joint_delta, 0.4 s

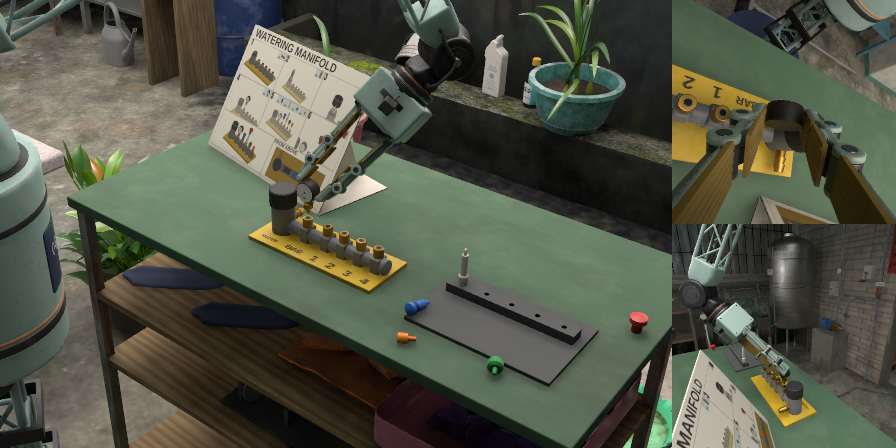R joints -5 60 93 6 72 136, 630 89 137, -71 4 -71, -49 69 53, 40. Torso joints 255. Base. Camera 217 -1399 976, 25 82 -52, 96 -29 1

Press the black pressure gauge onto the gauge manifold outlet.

R498507501497488499490 B500500500
